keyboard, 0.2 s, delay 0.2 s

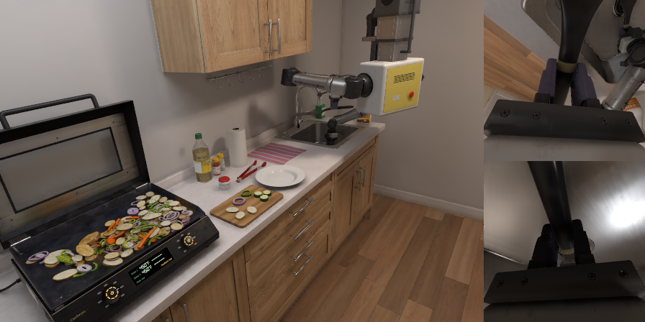R 627 887 2279, -9 100 -4, 34 0 -94, 23. L 569 514 2001, 0 100 0, 6 0 100, 23. Base. Camera 1674, -3 39 92, 100 8 0

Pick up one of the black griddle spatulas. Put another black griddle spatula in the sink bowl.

R> f4 z21 L> x23
